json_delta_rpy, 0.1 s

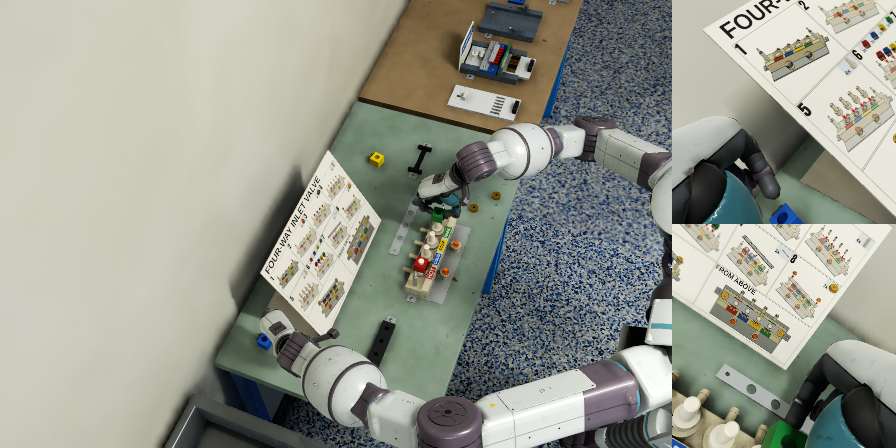R 653 -182 121, -15 -3 -99, 99 -1 -15, 16, tips 24 32 134, 26 82 136, 9 55 79. L 902 316 91, 13 -11 -99, -87 47 -17, 28, tips 24 -25 133, 25 -91 135, 8 -54 93. Base. Camera 334 975 1772, 28 -50 -82, -91 -40 -7

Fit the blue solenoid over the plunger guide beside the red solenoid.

{"right": {"grip": 0.01}, "left": {"position": {"x": 5.2, "y": -0.4, "z": -1.0}, "rotation": {"roll": 0.0, "pitch": 0.1, "yaw": 1.9}, "grip": 0.24}}
